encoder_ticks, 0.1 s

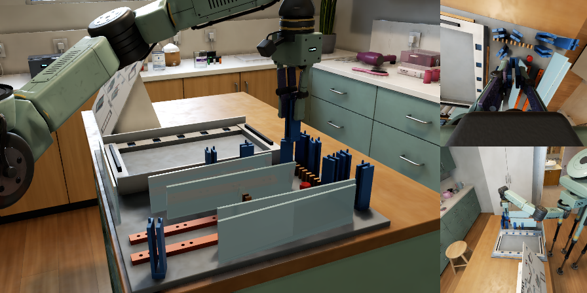R joints -28 112 78 79 70 105 132, 754 -142 178, 0 0 -100, -14 -99 0, 18. Torso joints 618. Base. Camera 149 -623 405, 60 71 -37, 75 -66 -3
1727,3321,2933,2949,2845,3242,3548,18,618,0,0,2048

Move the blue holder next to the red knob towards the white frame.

1665,3322,2909,2980,2836,3255,3571,0,618,0,0,2048
